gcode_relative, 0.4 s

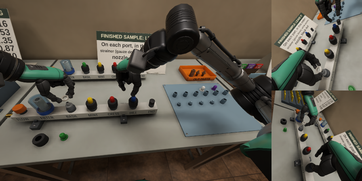R 392 -97 166, 0 0 -100, 82 57 0, 13, tips 15 27 125, 15 67 125, 7 43 74, -10 40 66, -22 39 60. L 465 117 124, 0 -1 -100, -54 84 -1, 18, tips 15 -29 124, 24 -63 126, 6 -63 125, -10 -42 57, -22 -41 52. Base. Head -19 36. Camera 149 -28 408, 67 -26 -69, -32 -95 5

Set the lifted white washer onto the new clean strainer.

T1 G91 G1 X0.0 Y-0.1 Z0.7
T2 G91 G1 X-0.3 Y0.8 Z-19.0 A0.0 B0.0 C0.0 S3.5
